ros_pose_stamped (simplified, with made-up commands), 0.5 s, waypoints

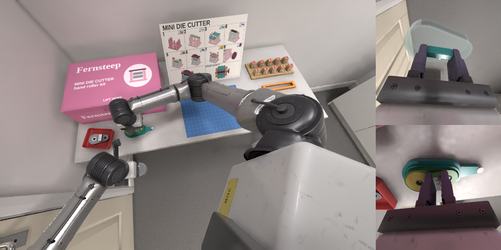R 517 -171 37, 2 0 -100, -85 -53 -2, 13. L 404 9 95, 0 0 -100, -85 -53 0, 39. Base. Camera 184 -52 676, 16 -35 -92, -91 -42 0
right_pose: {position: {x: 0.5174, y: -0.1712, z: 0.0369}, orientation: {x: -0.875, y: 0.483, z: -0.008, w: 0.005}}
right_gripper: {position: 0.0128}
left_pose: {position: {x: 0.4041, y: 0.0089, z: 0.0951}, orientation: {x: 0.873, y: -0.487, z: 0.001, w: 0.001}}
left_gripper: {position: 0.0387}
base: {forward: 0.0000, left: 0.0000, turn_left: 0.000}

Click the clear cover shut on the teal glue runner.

right_pose: {position: {x: 0.5161, y: -0.1712, z: 0.0325}, orientation: {x: -0.875, y: 0.484, z: -0.003, w: 0.001}}
right_gripper: {position: 0.0247}
left_pose: {position: {x: 0.4039, y: 0.0094, z: 0.0951}, orientation: {x: 0.875, y: -0.484, z: 0.000, w: 0.003}}
left_gripper: {position: 0.0000}
base: {forward: 0.0002, left: -0.0003, turn_left: 0.000}
